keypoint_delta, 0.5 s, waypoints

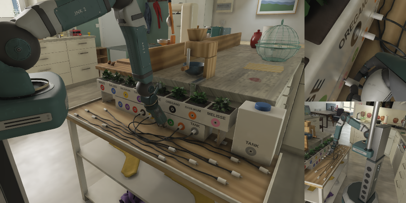R 20 471 867, -15 71 69, 62 61 -49, 0, tips 17 37 106, 18 60 108, 7 45 63. Base. Camera 504, 0 39 92, 100 1 0

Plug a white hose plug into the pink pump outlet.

R509498516508504499499499501t505527478i506474478m500500500 B501500500
